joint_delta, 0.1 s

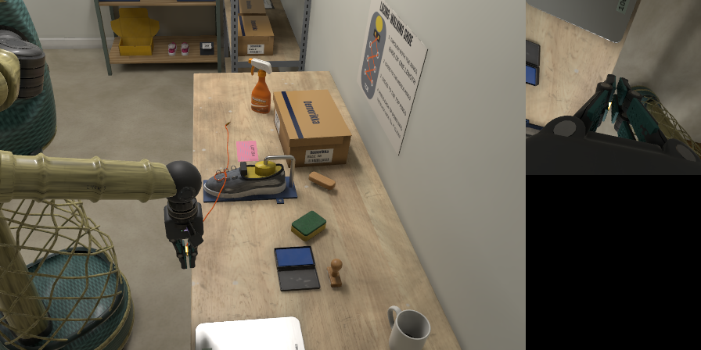R joints 71 133 87 119 -86 -69 -75, 186 -771 189, 1 2 -100, -86 50 0, 6. Torso joints 778. Base. Camera -182 -1414 1032, 53 57 -63, 75 -66 4

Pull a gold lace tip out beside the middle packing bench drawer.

R498486481484487515499494 B500500500
